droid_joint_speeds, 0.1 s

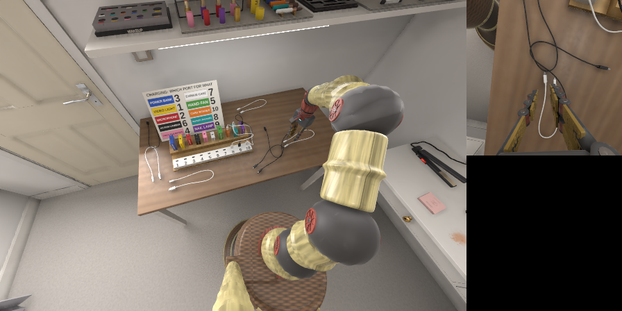R joints 15 11 42 75 0 52 43, 607 -159 101, -1 0 -100, 85 53 -1, 27. Torso joints 131. Base. Camera 45 190 826, 51 0 -86, 1 -100 0

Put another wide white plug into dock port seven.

[-0.02, 0.06, 0.03, -0.02, 0.00, -0.08, -0.06, 0.80, 0.000, 0.000, 0.000, 0.00]
